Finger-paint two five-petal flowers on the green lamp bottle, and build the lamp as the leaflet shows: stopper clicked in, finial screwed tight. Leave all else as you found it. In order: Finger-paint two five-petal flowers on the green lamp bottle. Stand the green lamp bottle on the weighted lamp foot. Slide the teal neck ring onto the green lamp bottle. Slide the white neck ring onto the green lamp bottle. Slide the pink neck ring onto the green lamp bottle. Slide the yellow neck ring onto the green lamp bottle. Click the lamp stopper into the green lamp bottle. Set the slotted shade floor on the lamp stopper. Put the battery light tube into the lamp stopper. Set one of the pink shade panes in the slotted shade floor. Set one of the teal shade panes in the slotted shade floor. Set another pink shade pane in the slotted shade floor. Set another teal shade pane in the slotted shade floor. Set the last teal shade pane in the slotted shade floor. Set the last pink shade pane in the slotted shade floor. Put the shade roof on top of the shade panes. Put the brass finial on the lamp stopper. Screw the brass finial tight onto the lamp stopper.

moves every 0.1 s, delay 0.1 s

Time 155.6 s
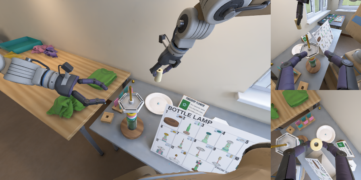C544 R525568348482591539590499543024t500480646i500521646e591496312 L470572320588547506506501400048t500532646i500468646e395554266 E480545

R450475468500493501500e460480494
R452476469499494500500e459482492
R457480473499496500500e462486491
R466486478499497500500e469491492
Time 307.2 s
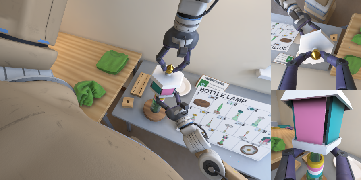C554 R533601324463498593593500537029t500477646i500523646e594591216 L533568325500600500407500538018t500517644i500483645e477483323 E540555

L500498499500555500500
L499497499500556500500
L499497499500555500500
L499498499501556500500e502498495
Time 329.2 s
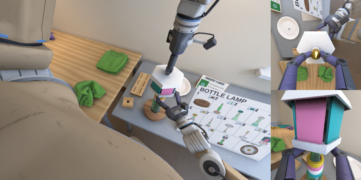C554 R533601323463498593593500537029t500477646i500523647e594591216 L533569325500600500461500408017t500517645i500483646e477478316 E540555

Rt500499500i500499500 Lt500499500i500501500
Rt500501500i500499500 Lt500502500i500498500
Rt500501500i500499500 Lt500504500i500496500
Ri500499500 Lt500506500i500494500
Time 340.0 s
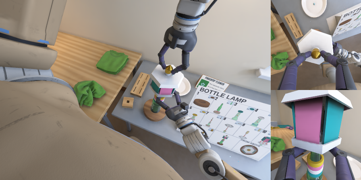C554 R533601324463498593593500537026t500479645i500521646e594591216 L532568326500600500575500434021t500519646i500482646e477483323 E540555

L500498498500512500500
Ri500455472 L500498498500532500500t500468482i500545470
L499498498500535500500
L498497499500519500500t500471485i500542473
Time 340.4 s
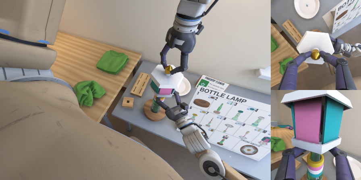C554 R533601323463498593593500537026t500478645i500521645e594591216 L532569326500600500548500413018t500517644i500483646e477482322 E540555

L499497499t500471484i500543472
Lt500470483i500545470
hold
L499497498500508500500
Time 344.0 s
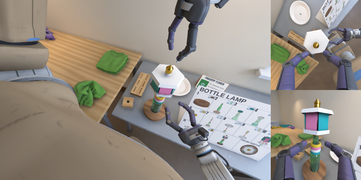C554 R542602302463498593593500537050t500466646i500533646e604589196 L533550326500600500527500404040t500528646i500472646e475474312 E540555

R498499500 L498500499
L498501500
hold
hold
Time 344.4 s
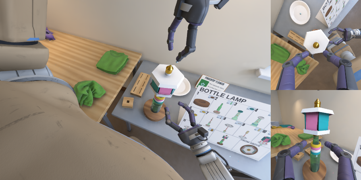C554 R542602302463498593593500537050t500466646i500533646e604589197 L532550326500600500527500404040t500528646i500472646e475474312 E540555

hold
hold
hold
hold
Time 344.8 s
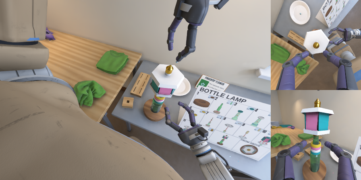C554 R542602302463498593593500537050t500466646i500533646e604589197 L532550326500600500527500404040t500528646i500472646e475474312 E540555

hold
hold
hold
hold
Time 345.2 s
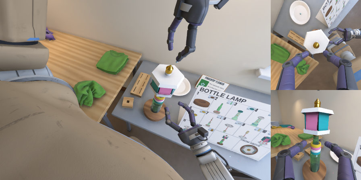C554 R542602302463498593593500537050t500466646i500533646e604589197 L532550326500600500527500404040t500528646i500472646e475474312 E540555

hold
hold
hold
hold
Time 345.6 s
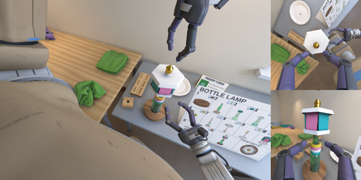C554 R542602302463498593593500537050t500466646i500533646e604589197 L532550326500600500527500404040t500528646i500472646e475474312 E540555

hold
hold
hold
hold
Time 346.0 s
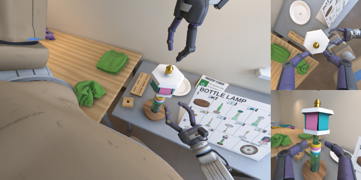C554 R542602302463498593593500537050t500466646i500533646e604589197 L532550326500600500527500404040t500528646i500472646e475474312 E540555

done
